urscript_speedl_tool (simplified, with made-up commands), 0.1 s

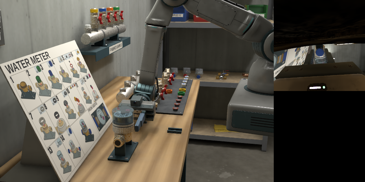R -24 359 892, -23 19 -95, 97 0 -24, 36. Camera 401, 0 27 96, 100 1 0

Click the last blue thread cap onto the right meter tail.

speedl(in_tool([0.012, -0.104, -0.239, 1.09, 0.40, 0.24]), a=5)
rq_move(161)
